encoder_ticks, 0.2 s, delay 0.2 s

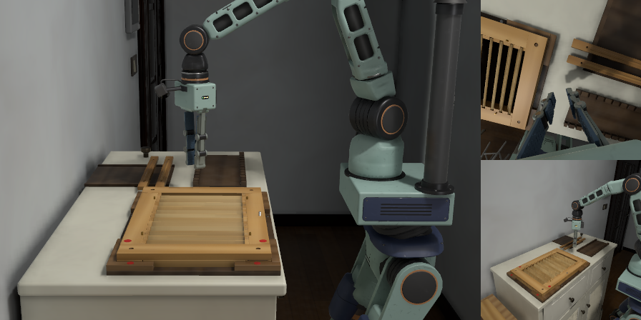R joints -28 17 -25 106 9 59 -33, 474 54 79, 0 0 -100, 54 -84 0, 29. Torso joints 408. Base. Camera 389 1626 480, -1 -97 -25, -100 1 1
1727,2242,1759,3249,2146,2721,1671,29,408,0,0,2048

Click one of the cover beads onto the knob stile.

1826,2277,1786,3196,2150,2737,1403,29,408,0,0,2048
